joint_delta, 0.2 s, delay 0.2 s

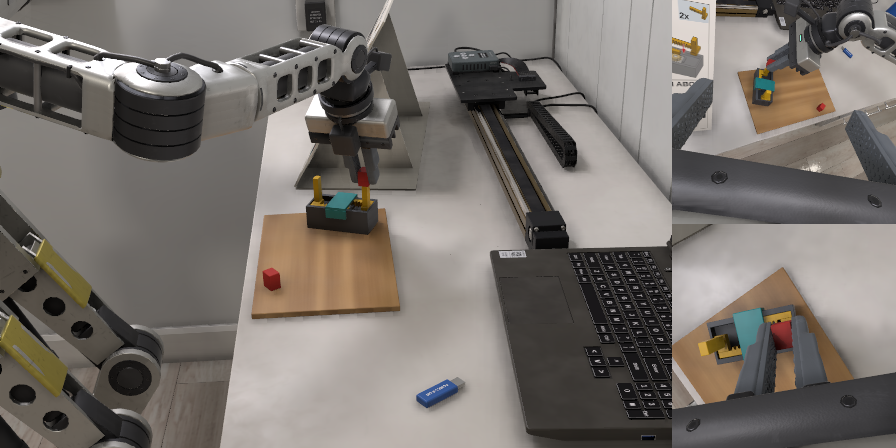R joints 74 29 -82 81 -98 65 -14, 539 -62 832, 17 36 -92, 90 -43 0, 14. L joints 76 64 -45 142 -98 69 52, 374 113 1092, 58 -57 -58, -55 -80 24, 110. Torso joints 357. Base. Camera 419 -1223 1324, 6 90 -44, 99 -9 -5

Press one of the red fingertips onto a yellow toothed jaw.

R495499498496497495497486 B500500500
